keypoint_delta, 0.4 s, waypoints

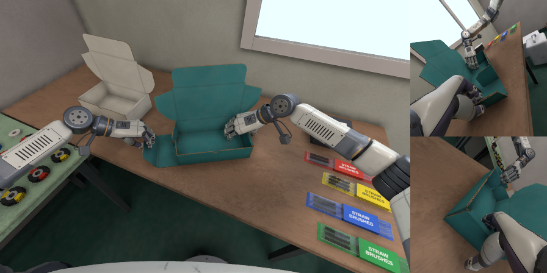R 143 543 454, 1 94 35, -99 5 -13, 84, tips 15 -3 125, 21 96 125, 4 96 125, -12 97 122, -28 96 106. L -205 512 378, 32 95 7, -93 32 -20, 0, tips 15 -36 124, 21 -49 124, 4 -51 125, -13 -51 123, -28 -51 110. Base. Head 3 50. Camera 564, 0 77 64, 100 0 0

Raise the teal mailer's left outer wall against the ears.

R499512500504499499504501501t500500500i501501500m500500500r500500500l500501500 L538473509454508487455515488t502481493i499506498m501504499r501505498l501501500 B500500500 E501500
